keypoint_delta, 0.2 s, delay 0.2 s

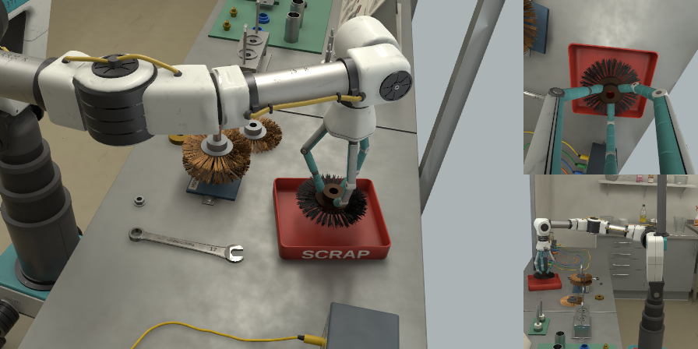R 180 678 713, 0 100 0, 93 0 -36, 32, tips 0 -23 198, 19 11 199, -20 12 199. Base. Camera 767, 5 67 74, 100 -7 0

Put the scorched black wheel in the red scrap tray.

R500538500514499495486499505t500517495i478485491m521487492 B500500500
